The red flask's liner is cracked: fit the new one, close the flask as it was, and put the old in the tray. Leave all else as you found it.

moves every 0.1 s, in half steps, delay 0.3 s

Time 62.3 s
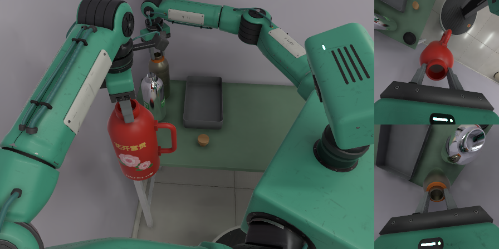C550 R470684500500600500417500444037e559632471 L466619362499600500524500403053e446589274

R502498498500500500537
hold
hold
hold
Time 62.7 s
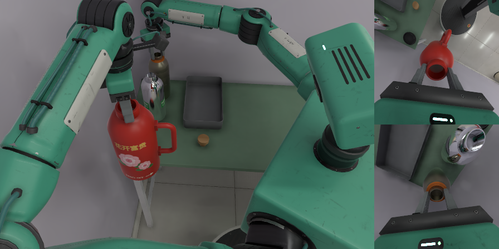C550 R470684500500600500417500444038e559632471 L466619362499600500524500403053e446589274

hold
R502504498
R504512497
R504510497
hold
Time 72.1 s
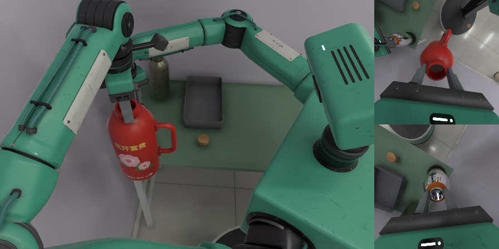C550 R453679425500600500417500444037e540627459 L466619362499600500524500403053e446589274

hold
hold
hold
R502496500
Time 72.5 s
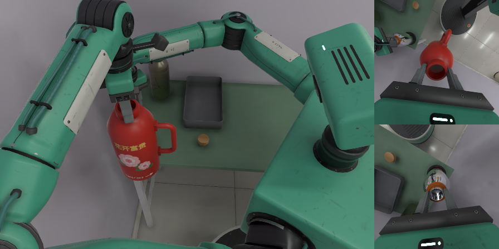C550 R453682425500600500417500444037e540629459 L466619362499600500524500403053e446589274

hold
hold
hold
R504498499500500500535
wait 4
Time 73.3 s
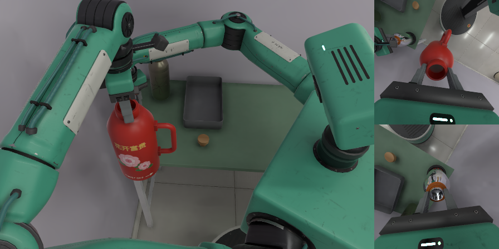C550 R453682425500600500417500444037e540629459 L466619362499600500524500403053e446589274

hold
R502492500
R504474499500500502500
R520458499
R555458502
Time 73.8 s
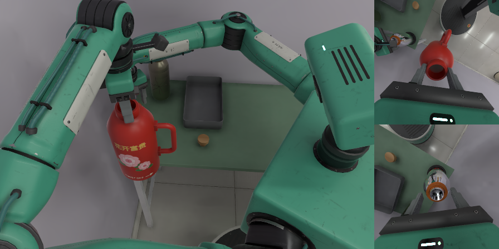C550 R454682425500600500417500444072e540629459 L466619362499600500524500403053e446589274

R587468503 L503496506
R604484504 L500496524
R612496505 L493498548
R612504507 L487498571
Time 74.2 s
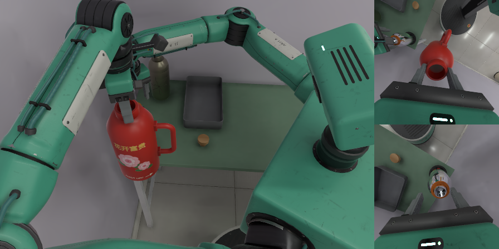C550 R459675425499600500417500444072e545626462 L466619362499600500524500403053e446589274

R610506505 L483498588
R612506505e584502533 L483498596
R612504503 L483496596
R608502501 L483496596
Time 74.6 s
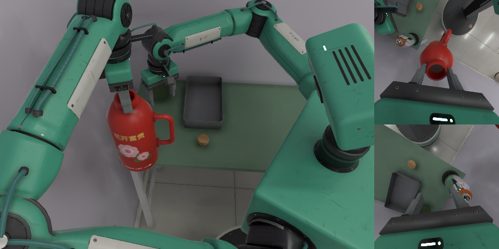C550 R482673426499600500417499444072e562625472 L464619371499600500524500403053e446588283

R595502501 L479498598e530504599
R571504501 L479498598e536504600
R546502499 L479496596e540508601
L480498590e544512600
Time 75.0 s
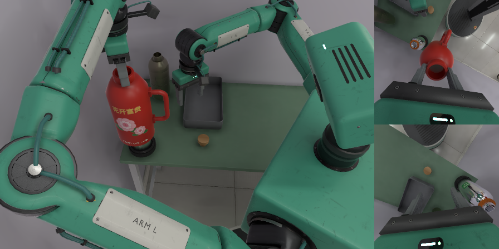C550 R506674427499600500417499444072e582626479 L459619393499600500524500403053e450588304

R505498495 L482500578e547516592
R501498496 L486498555e539514571
L493496531e528510550
L498494510e516506524
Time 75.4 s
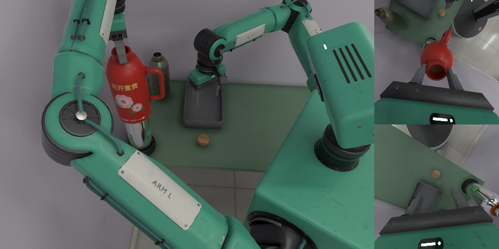C550 R516675427499600500417499444072e592627481 L455619415500600499524499403053e459589325

L500496498e506504511
hold
hold
hold
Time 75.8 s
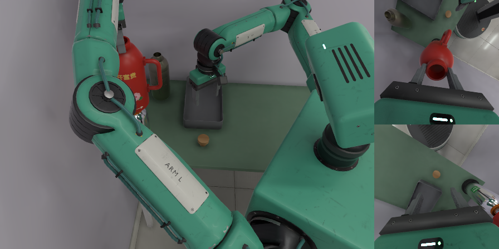C550 R516675427499600500417499444072e592627481 L453619424499600500524500403053e465591335

L502518498
L501542496
L499568494500500498500
L499588494e468540491
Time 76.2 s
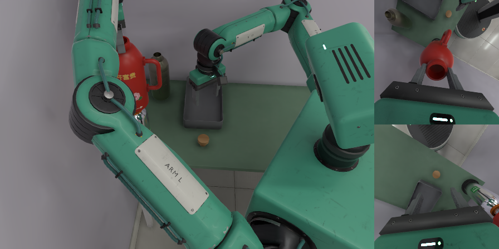C550 R516675427500600500417499444072e592627481 L453619424499600500524500403053e465591335

L501602496e470542490
L503604495e473546494
L503604495e475550496
L501602496e478552499
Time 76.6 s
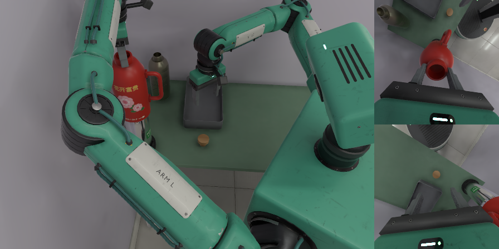C550 R516675427499600500417499444072e592627481 L453634424500600500524500403053e459597332

L499600496e480554503
L501592496e484550504
L501572496e490538504
L501546496e495528505
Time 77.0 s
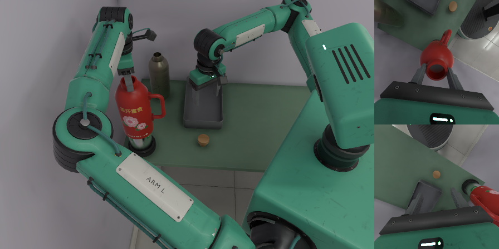C550 R516675427499600500417499444072e592627481 L453658424499600500524500403053e453607331

L501520496e499514504
hold
hold
hold
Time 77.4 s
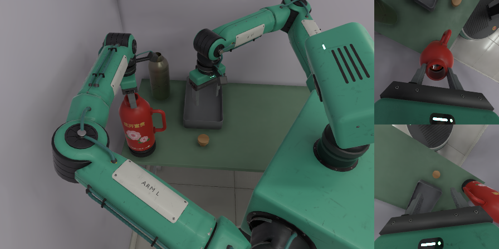C550 R516675427500600500417499444072e592627481 L452675424499600500524500403053e450615331

hold
hold
hold
L499496496
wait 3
L500498498
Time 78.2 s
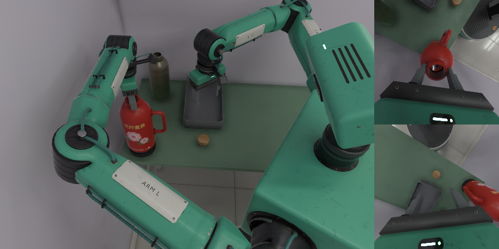C550 R516675427500600500417499444072e592627481 L452676424500600500524500403053e450615331

L498500498
L498502498
L499504496
L501506496
L501506496
L499506496
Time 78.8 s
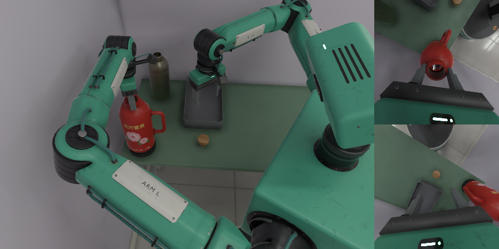C550 R516675427499600500417499444072e592627481 L452676424500600500524500403053e450616331

L499506496
L499498496
hold
hold
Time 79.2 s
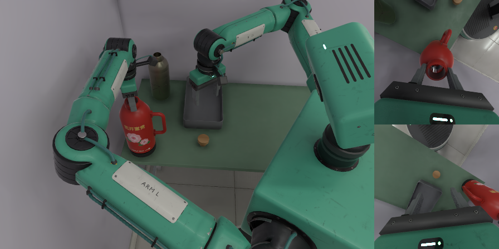C550 R517675427499600500417499444072e592627481 L452678424500600500524500403053e449617331

hold
hold
hold
L500500498
